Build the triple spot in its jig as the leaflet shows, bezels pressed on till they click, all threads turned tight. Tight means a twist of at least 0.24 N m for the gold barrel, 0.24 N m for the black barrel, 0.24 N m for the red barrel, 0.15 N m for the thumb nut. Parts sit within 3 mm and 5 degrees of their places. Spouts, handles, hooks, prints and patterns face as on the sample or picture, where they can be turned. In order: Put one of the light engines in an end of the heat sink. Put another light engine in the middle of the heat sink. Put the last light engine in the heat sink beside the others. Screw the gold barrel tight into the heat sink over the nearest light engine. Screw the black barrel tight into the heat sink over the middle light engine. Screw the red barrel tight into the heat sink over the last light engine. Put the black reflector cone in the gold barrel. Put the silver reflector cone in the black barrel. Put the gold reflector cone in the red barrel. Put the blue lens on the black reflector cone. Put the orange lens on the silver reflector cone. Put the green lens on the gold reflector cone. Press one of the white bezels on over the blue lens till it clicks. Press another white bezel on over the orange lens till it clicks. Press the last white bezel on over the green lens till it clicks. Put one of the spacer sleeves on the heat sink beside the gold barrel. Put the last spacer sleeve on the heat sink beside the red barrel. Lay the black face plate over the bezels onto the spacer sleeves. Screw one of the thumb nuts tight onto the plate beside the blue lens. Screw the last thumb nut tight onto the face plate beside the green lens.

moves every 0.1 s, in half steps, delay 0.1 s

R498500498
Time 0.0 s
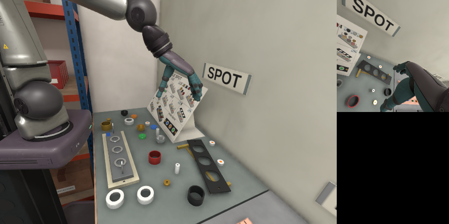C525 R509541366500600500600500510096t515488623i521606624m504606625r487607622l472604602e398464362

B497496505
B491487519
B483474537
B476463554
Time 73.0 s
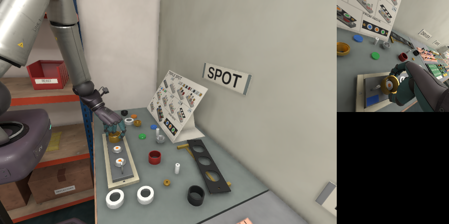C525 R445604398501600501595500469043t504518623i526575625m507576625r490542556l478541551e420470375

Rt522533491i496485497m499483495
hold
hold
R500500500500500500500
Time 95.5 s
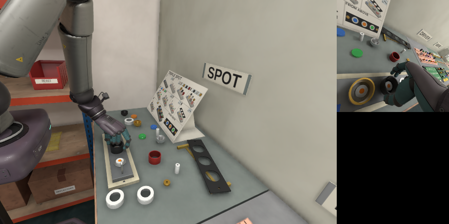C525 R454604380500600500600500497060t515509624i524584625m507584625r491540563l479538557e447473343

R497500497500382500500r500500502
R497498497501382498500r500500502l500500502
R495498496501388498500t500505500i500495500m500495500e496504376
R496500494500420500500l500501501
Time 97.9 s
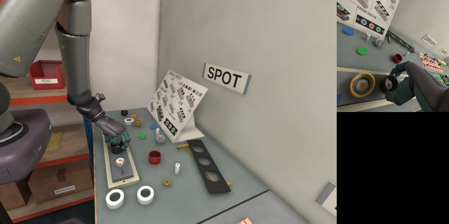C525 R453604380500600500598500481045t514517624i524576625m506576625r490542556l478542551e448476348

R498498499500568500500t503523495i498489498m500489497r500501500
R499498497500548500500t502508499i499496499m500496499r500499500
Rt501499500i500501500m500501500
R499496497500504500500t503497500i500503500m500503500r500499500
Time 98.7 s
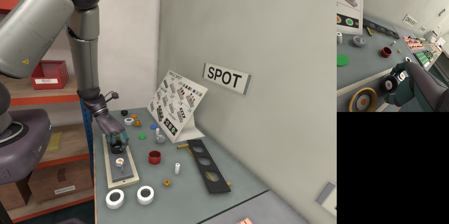C525 R453604380500600500587500450060t515509624i524584625m507584625r490542558l478540553e449477351

R499498497500482500500t500501500l501499504e501498492
R499498497500454500500l501499504
R501498498500420500500r500500502
R501498498500394500500r500500502l500500502
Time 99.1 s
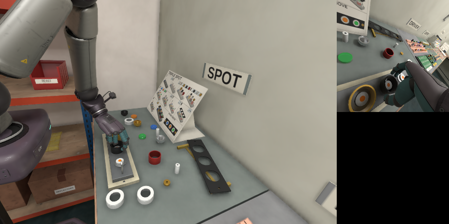C525 R453604380500600500594500466060t515510624i524584625m507584625r490541564l479539558e448476349

R499498497500386500500e487478427
R496500499500382500500
R496500499502382501500
R496498499502382501500
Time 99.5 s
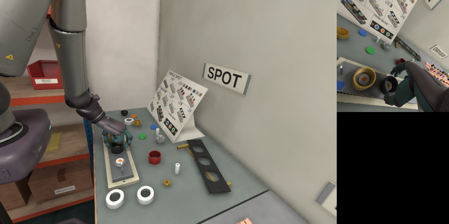C525 R454604380500600499595500531059t515510624i524584625m507584625r490541566l478539560e446472335

R498498495502388501500t500506500i500495500m500495500
R498500493501420498500
R500504494501460498500t500505500i500495500m500495500
R499504497500510500500t500499500i500495500m500495500e509506504
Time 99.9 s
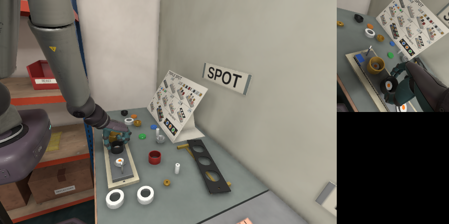C525 R453604380501600500562500579051t515514624i524580625m507580625r490541566l478539560e445472320

R500502500502544501500i500500501m500495500
R498500499500566500500t500506500i500499500m500498500
R499500497500572500500t501518498i499493499m499494498r500500498l501500498
R499500497500572500500t502527495i499487498m499488497r500500497
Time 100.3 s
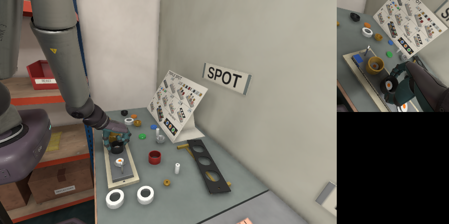C525 R453605380500600500578500562048t514515624i524578626m507578626r490541566l479539560e446472329

R499498497500572500500t505528494i499487498m499486496r500500497l501500497
R499498497498574499500t507529493i498485497m499484495r500500497e504508568
R499498497498572499500t509529493r500500497l501500497
R499498497498558499500t510529493r500500497
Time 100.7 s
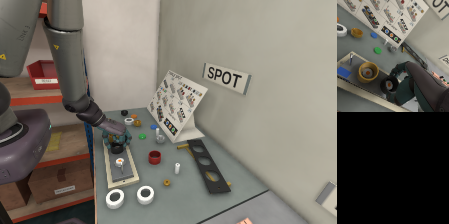C525 R453605380500600500597500524045t509517624i525576625m506577625r490541562l479539556e447473341

R498498495500544500500t514530493r500500497l500500498
R499498497500486500500t518530493m499483495r500501497l500500498
Rt521530493l500501498
R499498497
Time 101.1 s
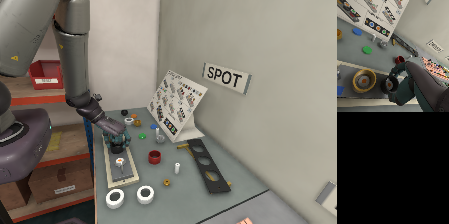C525 R453605380500600500599500512044t506517624i526575625m506577625r490541558l479539553e447473342

Rt517531492i496486497m499485496r499501498l500501499
hold
Rt509517498i498492499m500492498r500500499
Rt501502500i500499500m501499500r501499501
Rt500498500i500502500m501502500
Rt501497500i500504500m500504500r500500501
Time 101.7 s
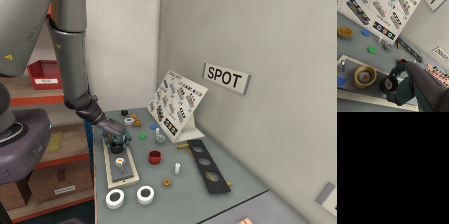C525 R453605380500600500598500519046t509516624i525576625m506577625r490541557l479540552e447473341

Rt503491500i500509500m500509500r500500502l500500502
Rt505492500i499507500r499500504l500499504
Rt504496500m500503500l500499502
Rt503501500i499500500l500499505
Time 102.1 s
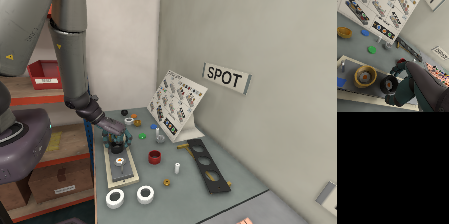C525 R453605380500600500598500518063t513507624i525584625m507586625r490541560l478540555e447473341

R499498497r500500502
R499492497r500500502
R501484496r500500502l501500502
R508474497500498500500r500500502
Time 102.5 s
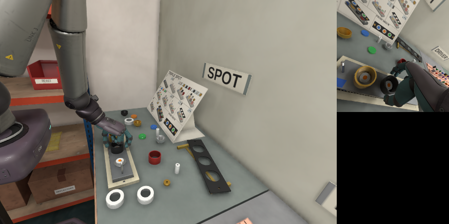C525 R453604380500600500598500518061t515508624i524584625m507585625r490541563l478539559e445472341

R526470495500492500500r500500502
R553470490502486501500
R581476484502482501500i499501500r500499501e473478442
R601486481500482500500r500499501e492494443
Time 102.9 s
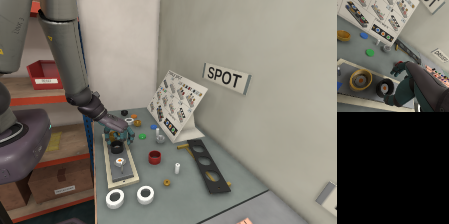C525 R459599379500600500597500523061t515509624i524584625m507585625r490541565l479539560e439467334

R610500480500482500500e514510452
R613512483500482500500e532524461
R610518486501484498500e542532469
R600522489501486498500e544536474
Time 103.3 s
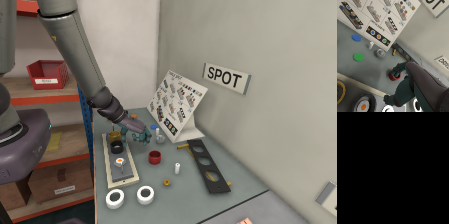C525 R478600376499600500594501533062t515509624i523585625m507585625r490540566l479539560e442469327

R583520491501490498500e539532481
R560516493500492500500e531526486
R538508495e521516491
Re510510495
